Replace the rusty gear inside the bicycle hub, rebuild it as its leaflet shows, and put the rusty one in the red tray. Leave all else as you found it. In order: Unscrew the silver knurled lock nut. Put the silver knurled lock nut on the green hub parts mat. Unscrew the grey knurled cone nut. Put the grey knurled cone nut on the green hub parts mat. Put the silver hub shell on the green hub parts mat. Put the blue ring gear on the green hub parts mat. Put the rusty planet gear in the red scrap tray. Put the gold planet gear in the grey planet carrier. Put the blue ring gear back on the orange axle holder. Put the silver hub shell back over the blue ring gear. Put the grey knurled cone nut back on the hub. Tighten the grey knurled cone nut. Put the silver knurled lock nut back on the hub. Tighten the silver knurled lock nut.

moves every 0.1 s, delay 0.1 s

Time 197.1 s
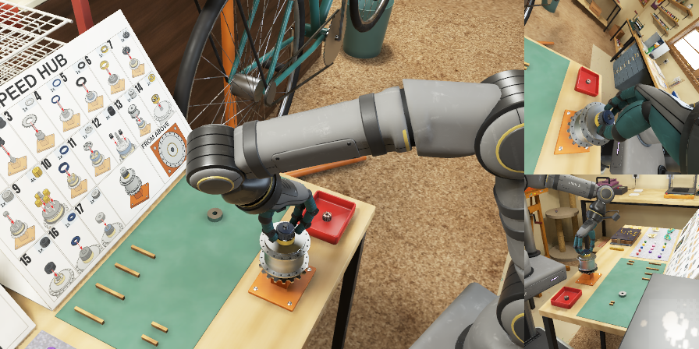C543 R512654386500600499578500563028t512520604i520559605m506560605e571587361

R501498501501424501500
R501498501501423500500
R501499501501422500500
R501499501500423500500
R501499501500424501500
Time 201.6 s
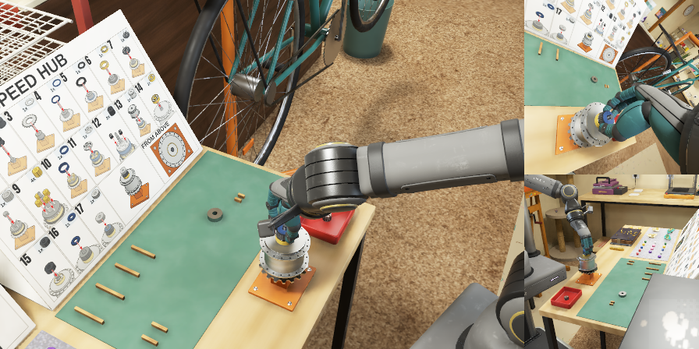C543 R512654386500600499489501599018t511524604i521554605m505555605e589584351

R500499501501579500500
R500499501501577499500e440516532
R500500501500567499500
R500500501500554499500t503515496i498492498m500493498
R500499501500537499500t501505499i499497499m500497499
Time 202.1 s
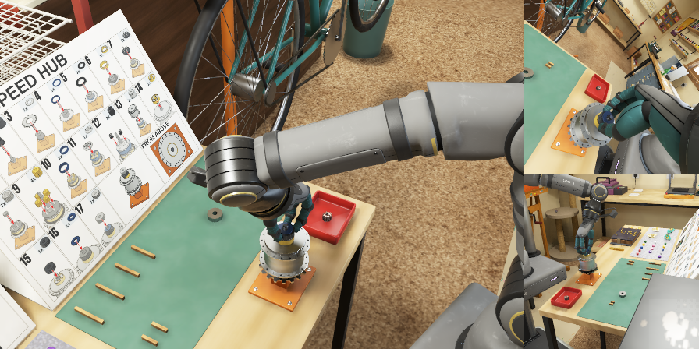C543 R512654386499600500575501566018t512524604i521554605m505555605e570588362

R500499501500522499500t500499500i500501500m500501500
R500499500499508500500i500502500
R500499500499498500500t501499500i500502500m500502500
R500499500499484500500t501498500i500502500m500502500
R501499500500469500500t501497500i500503500m500503500
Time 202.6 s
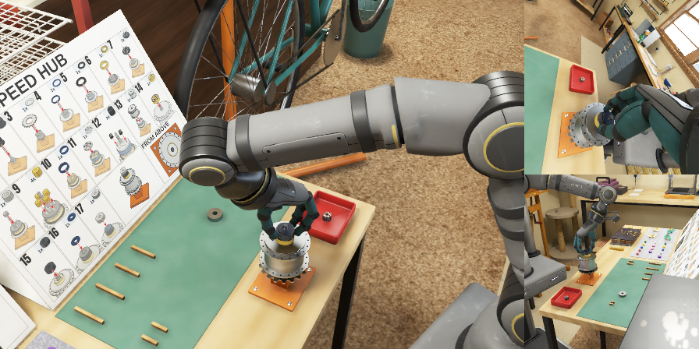C543 R512654386500600500592500540022t512522604i521556605m505557605e565590364

R501500500500451500500m500503500
R501499500500437500500
R501499501500428500500t500499500i500501500
R500499501500424500500i499501500
R501499501501423500500
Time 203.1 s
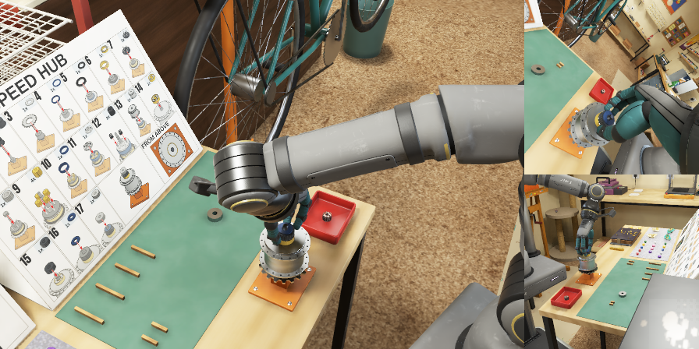C543 R512654386500600499540501592028t512519604i521559605m505560605e582584355

R501499501501423500500
R501499501500424501500
R500499501500425501500
R500498501500428501500
R500498502500431502500
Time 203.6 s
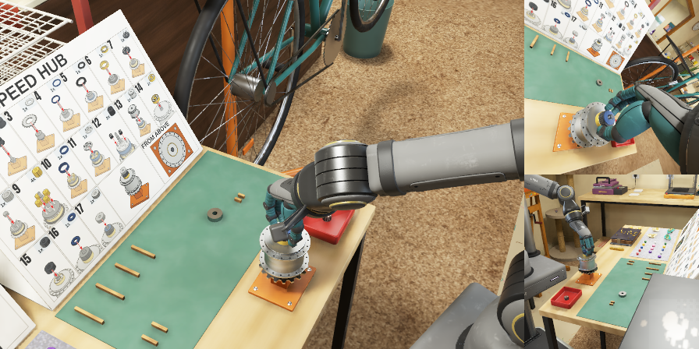C543 R512654386501600500438501578029t512519604i520560605m505560605e604585347

R500498502499434501500
R499499502499434501500
R499500502499433501500e497504553
R499500502499429501500
R499500502499428501500
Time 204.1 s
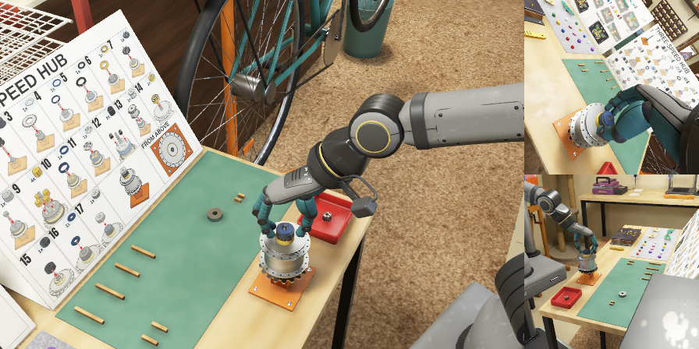C543 R512654386501600500400501505029t512519604i520560605m505560605e609586360

R499500502500434501500
R499498501500443501500e458501520
R500497501501449501500e473512540
R500498501500444501500
R500502502500436500500t500501500i500498500m500498500
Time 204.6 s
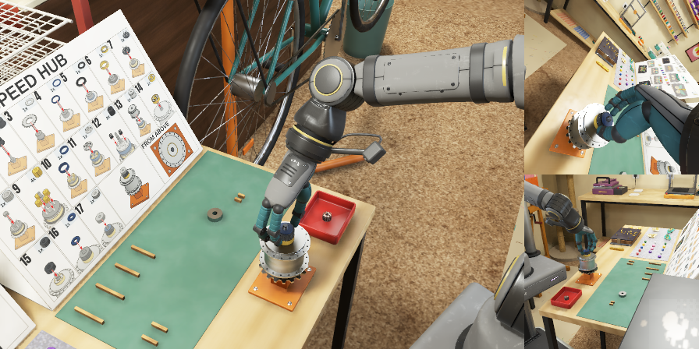C543 R512653386499600500439500421029t512519604i520560605m505560605e594589379

R500504501500434499500t500504500i500495500m500495500
R499503501501440499500
R500501500501458499500t500504500i500495500m500495500
R500500500t500499500i500495500m500495500
Rt500503499i500498499m500499499
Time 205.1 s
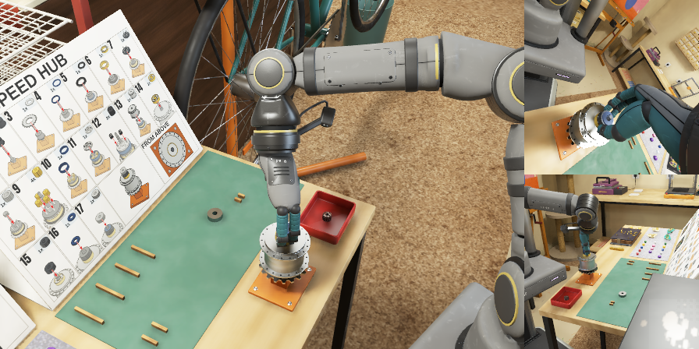C543 R512654386500600500514500401022t512522604i520556606m505556605e581601397

Rt501511497i499494498m500496498
R500500501500500500500t502520494i498491497m500494497
Rt502521494i498490497m500492497
Rt502518495
R501499500500507500500t502513497i499492498m500494498e505494495
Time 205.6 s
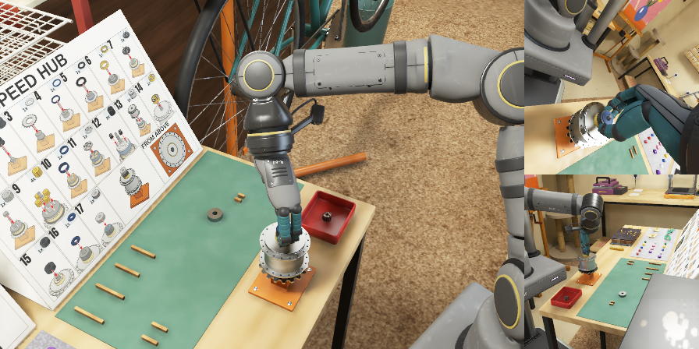C543 R512654386500600500518500402019t512524604i520555605m505554605e581601397

R501499500500523500500
R501499500500543500500m500495498
R501499500500560501500t502515496i499492498e540468458
R501498500500569501500t503517494i499491497m500493497
R500500500500569500500t503520493i499490497m500492497e539469439
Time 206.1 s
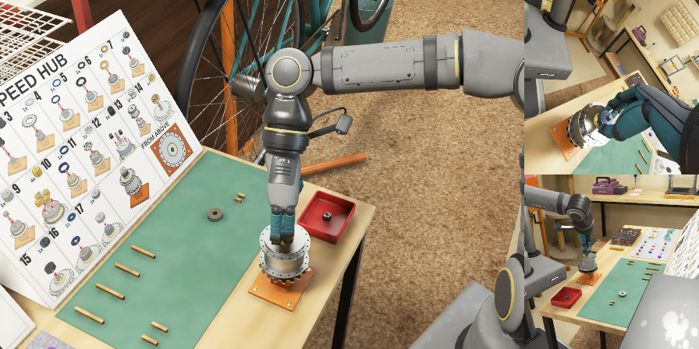C543 R512653386499600501462500407019t511523604i520554605m505554605e592592386

R500502500499567499500t504521493e542483457
R500501500499568500500t505520493i498490497e545494468
R500500500499572500500
R500500500500573501500
R500500500500571501500
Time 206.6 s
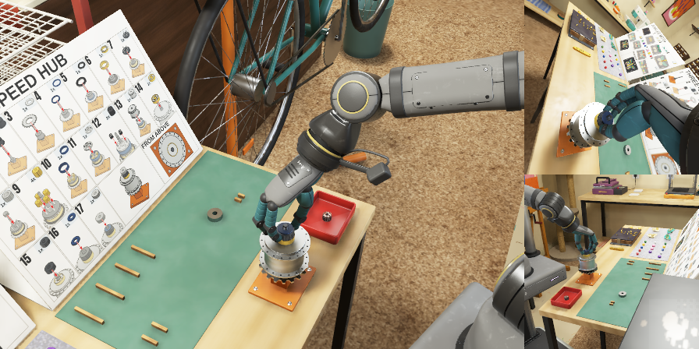C543 R512654386501600500402501480018t510524604i520554605m505554605e608587368

R500500499500569501500
R500500499500568501500
R499500499500569500500
R499501500500572500500t506519493i498489496e471495471
R499501500500575500500
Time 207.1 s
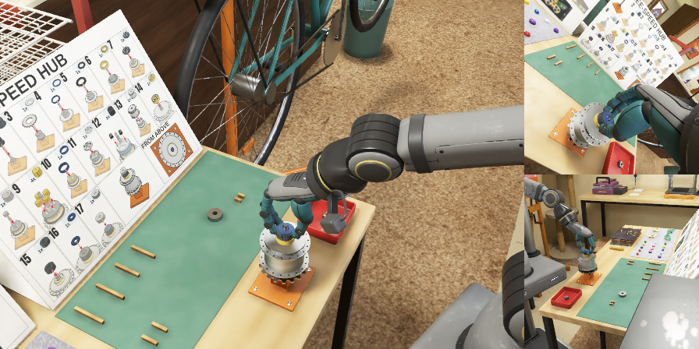C543 R512654386501600499422501562018t510524604i520555605m505555605e607585350

R499501500501577500500
R499500500501578500500
R498500500501579500500
R498500500501579500500
R498500501501578500500t507520493
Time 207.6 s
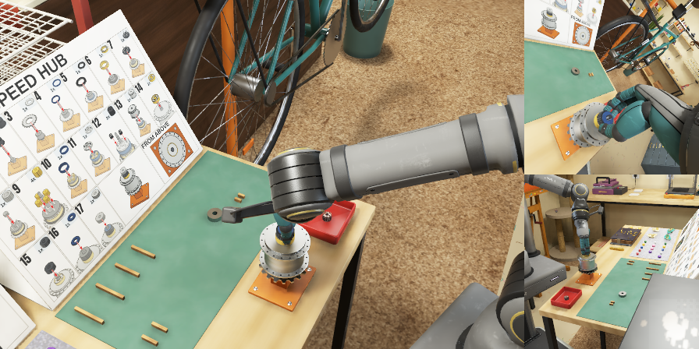C543 R512654386500600499528501596018t511524604i520555605m505554605e583584355

R499500501501574499500
R499500501501564499500
R500500500500550499500t504512497i499494498m500494498
R501500500500532500500t500502499i500499500m500498499
R501500500500518500500t499499500i500502500m500499499
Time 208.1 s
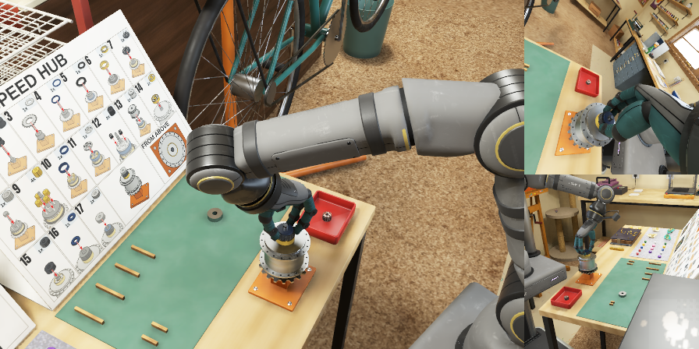C543 R512654386500600500590500543019t510524604i521554605m506556605e566590365

R501500500500508500500t500498500i499503500m500500499
Rt501498500i499503500m500501500
Rt501498500i500503500m499502500
Rt501494500i500506500m499506500
Rt502495500i500505500
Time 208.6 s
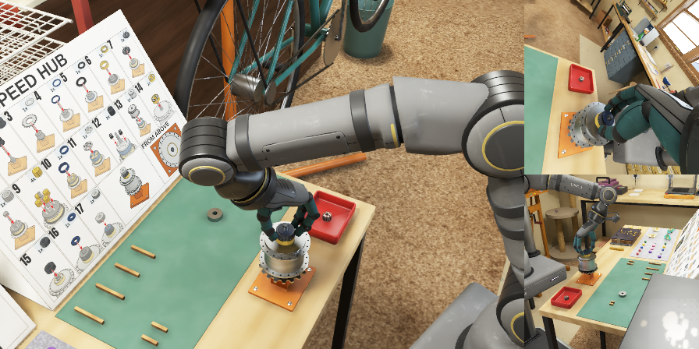C543 R512654386500600500593500536026t510520604i520559605m505559605e565590365

Rm500504500
R500499501t502498500
R500492501t501499501i500501500
R500484501
R500479501500496500500
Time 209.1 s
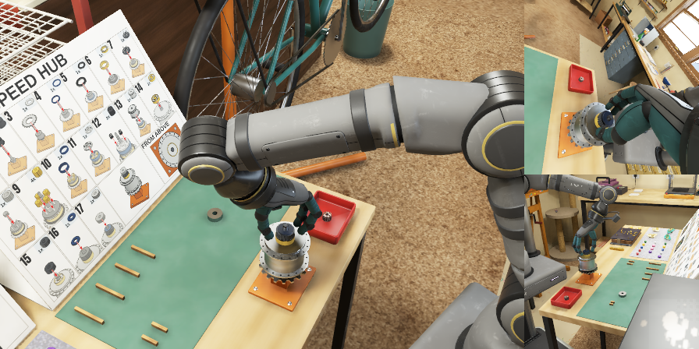C543 R512652386500600500593500536035t512516604i520563605m505562605e565590365

R500479502500490500500
R496486505500477500500
R492492510500463500500
R488500515500449500500
R486505518500441500500
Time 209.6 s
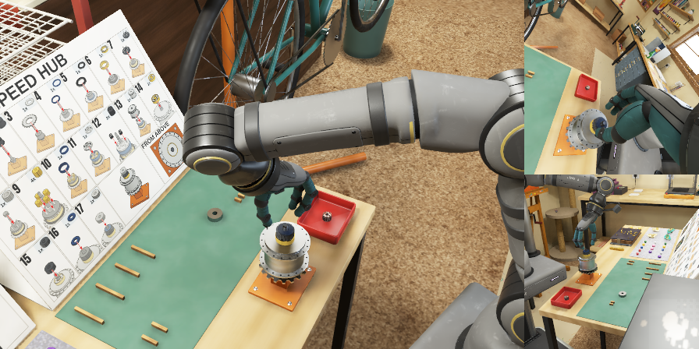C543 R510647388500600500575500566035t513516605i520563605m505562605e569588363

R485508519500436500500
R485510518500434500500
R485512518500433500500
R486513518501433501500
R486514518500434501500
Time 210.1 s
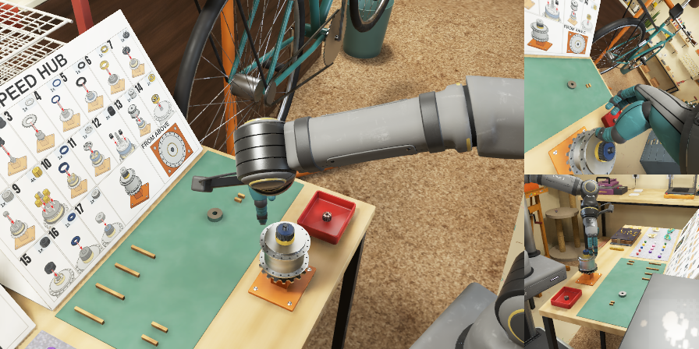C543 R504651395501600499503501600035t513516605i520563605m505562605e580585357

R487514517500434501500
R487513516500439501500
R489512515500445502500
R489510515500453502500
R489510515500462502500
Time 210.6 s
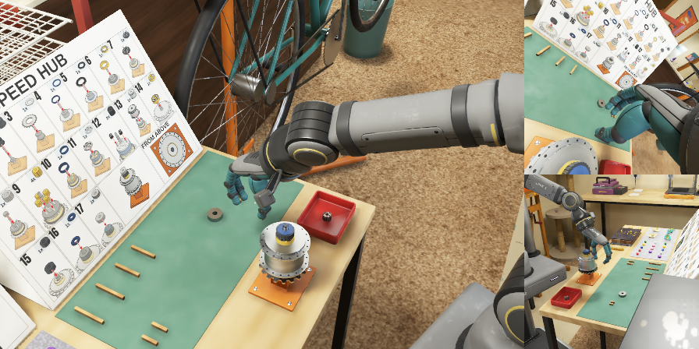C543 R499657401501600499421502562035t513516605i520563605m505562605e587583355

R486513518500472502500
R480521524
R475530531500492501500
R470537536
R470539536
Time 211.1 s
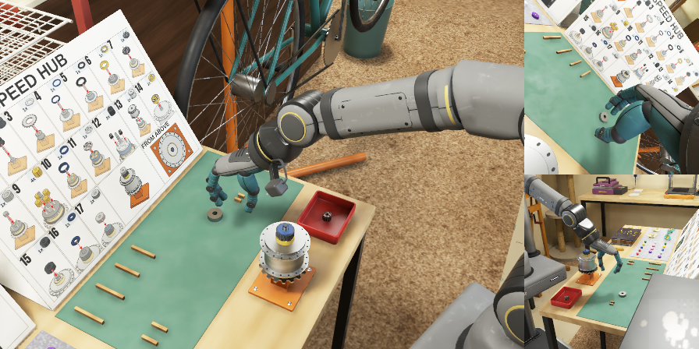C543 R491666411500600499408500540035t513516605i520563605m505563605e576586366

R475534530
R481525522
R490514513
hold
hold
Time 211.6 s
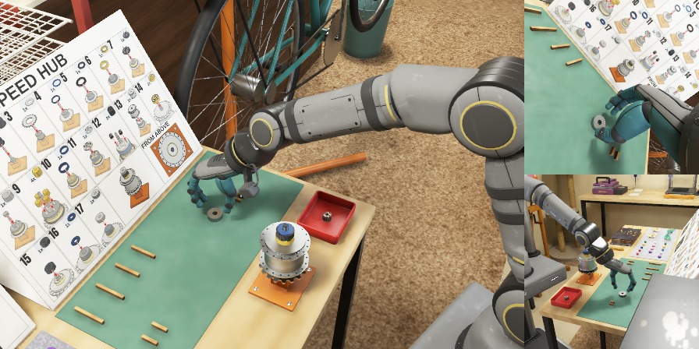C543 R483676420500600499408500540035t513516605i520563605m505563605e567592375

hold
R500506500
R501511500
R501514500
R501512500t500503500i500498500m500498500
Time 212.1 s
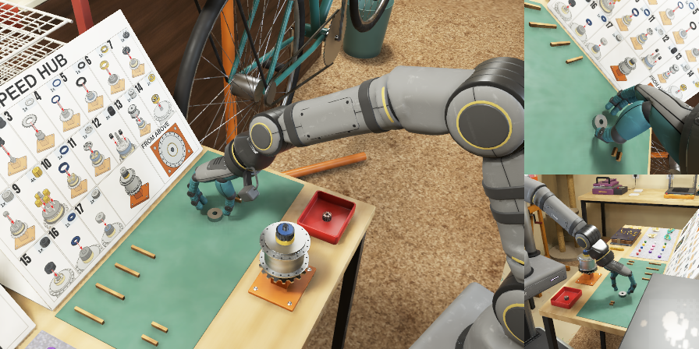C543 R483678420500600500408500540035t513516605i520563605m505563605e566593376

R500509500t500505500i500495500m500496500
Rt500505500
Rt500505500i500496500m500496500
Rt500505500i500496500m500496500
R501500501t500505500i500496500m500496500
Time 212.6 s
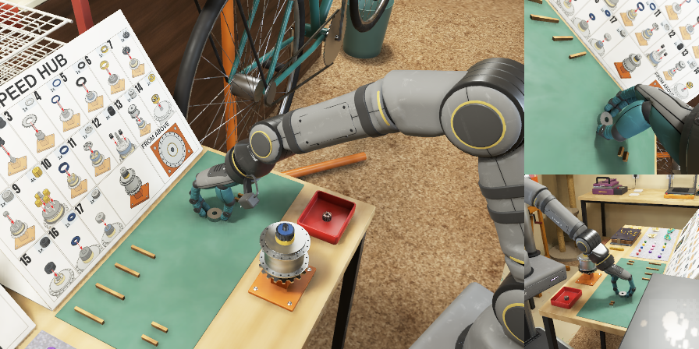C543 R483681420500600500408500540023t513522605i520558605m505557605e565593376

Rt500502500i500496500m500496500
Rt500499500i500498500m500501500
Rt500505498m500499499
Rt501510497i499497499m500497498
Rt501514496i499495498m500494498
R500497500t501508498i499497499m500496499
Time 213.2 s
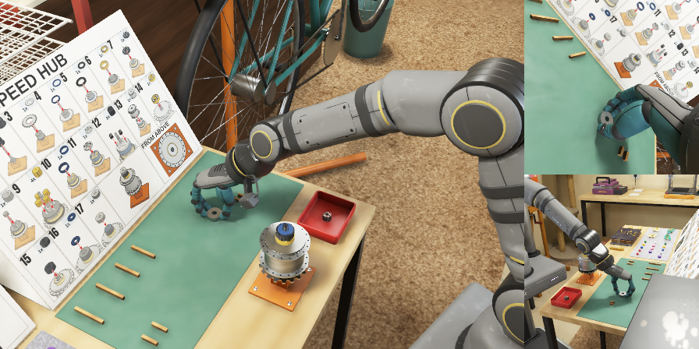C543 R484681420500600500408500540020t513524604i520556605m505556605e566593377

R500492500500498500500i499496499
R501484499500491500500
R502475498500480500500t500508498
R506467495500467500500
R510459490500455500500t500509498i499495499
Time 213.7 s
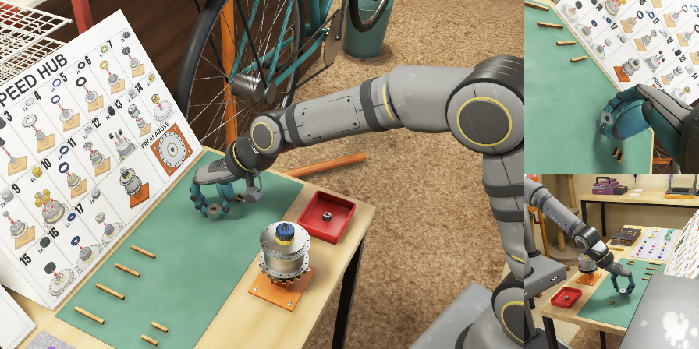C543 R484676419500600500404500529019t513524604i520556605m505556605e570593379

R515455484500447500500t501510498m500495499
R519455478500443501500t501511497m500494498
R523458474499442501500i499494498
R526463471499442500500
R529467468499442500500
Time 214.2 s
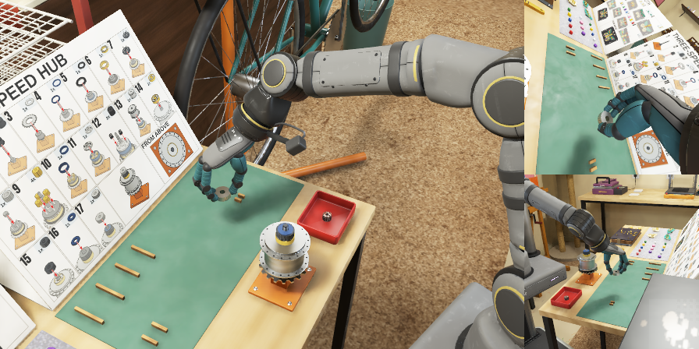C543 R490659412500600501410500457019t513524604i520556605m505556605e576593384

R531472466499442499500
R533476463499442499500
R534480462499442499500
R533485463499444499500
R532489465499448499500
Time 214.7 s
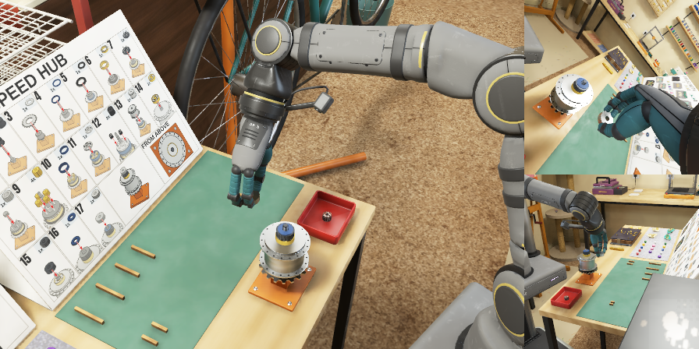C543 R503648397499600501469500405019t513524604i520555605m505556605e576593384

R527494470500456499500
R521496477500467499500
R513498485500478499500
hold
R503500497
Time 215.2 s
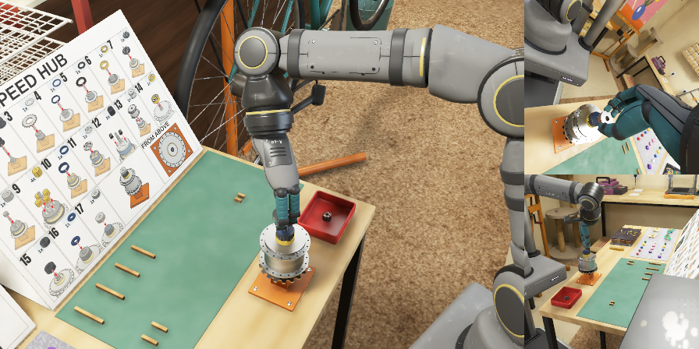C543 R512646387499600501520501402019t513524604i520555605m505556605e575592382

hold
hold
hold
R500503501
R501506502
R501509502
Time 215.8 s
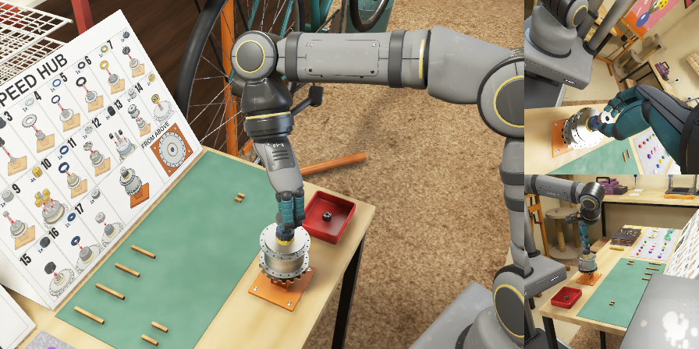C543 R512647386500600500522500403019t513524604i520555605m505556605e575592382

R501509502
hold
hold
R500501500
hold
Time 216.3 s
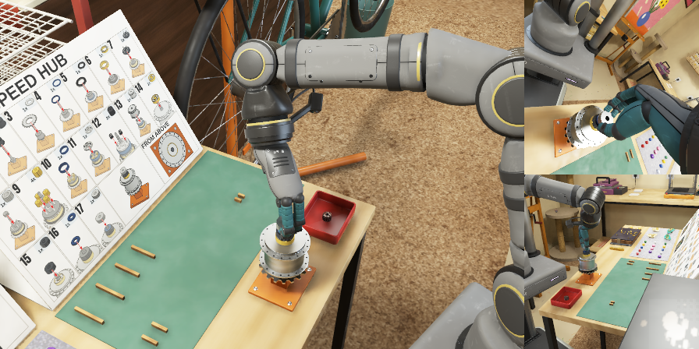C543 R512649386500600500522500402019t513524604i520555605m505556605e575592382

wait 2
Rt500513496m500494498e497498494
Re494496487
Re491495482
Ri499494499e490495481
Re490496481
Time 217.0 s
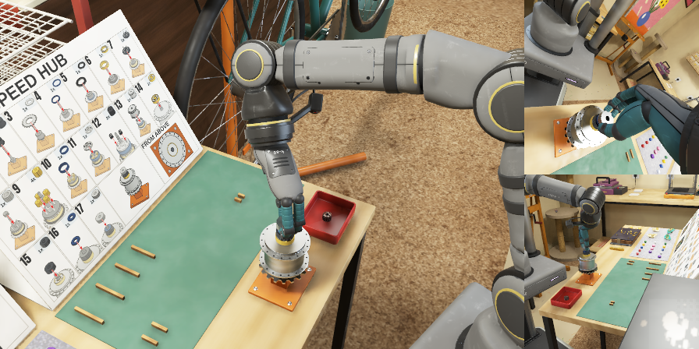C543 R512650386500600500522500402019t513524604i520555605m505556605e573591378

Re490497482
Re490498483
Re491498484
Re490499484
Re490499485
